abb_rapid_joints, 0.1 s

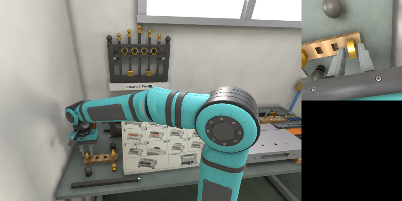R joints -33 1 110 0 69 53, 551 313 56, 0 0 -100, 34 94 0, 25. Base. Camera -70 323 615, 78 -44 -44, -47 -88 3
MoveAbsJ [-32.7,0.5,110.3,-0.3,69.0,52.9], vmax, fine, tool0;
g_MoveTo 24.6;
Set_base [0.0,0.0,0.0];

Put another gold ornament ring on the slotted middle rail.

MoveAbsJ [-32.7,0.5,110.3,-0.4,69.0,53.0], vmax, fine, tool0;
g_MoveTo 0.0;
